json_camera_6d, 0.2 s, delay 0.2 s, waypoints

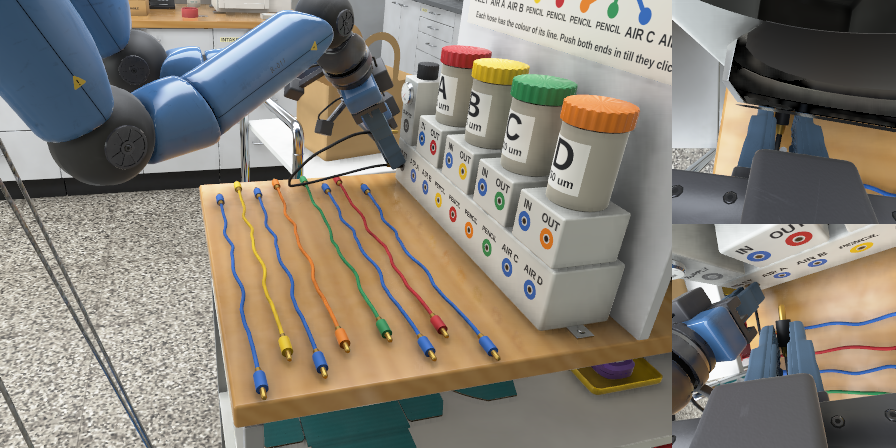R 69 -154 887, 38 47 80, 23 79 -57, 11. L 107 -123 1040, 46 72 53, 27 45 -85, 17. Base. Camera 415, 5 -89 -46
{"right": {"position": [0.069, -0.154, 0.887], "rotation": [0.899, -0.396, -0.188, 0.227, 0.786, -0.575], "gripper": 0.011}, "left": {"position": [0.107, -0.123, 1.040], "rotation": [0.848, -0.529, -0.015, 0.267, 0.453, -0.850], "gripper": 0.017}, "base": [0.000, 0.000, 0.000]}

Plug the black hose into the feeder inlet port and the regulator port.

{"right": {"position": [0.069, -0.154, 0.887], "rotation": [0.897, -0.395, -0.196, 0.218, 0.784, -0.581], "gripper": 0.000}, "left": {"position": [0.099, -0.128, 1.035], "rotation": [0.841, -0.540, -0.020, 0.268, 0.449, -0.853], "gripper": 0.017}, "base": [0.000, 0.000, 0.001]}
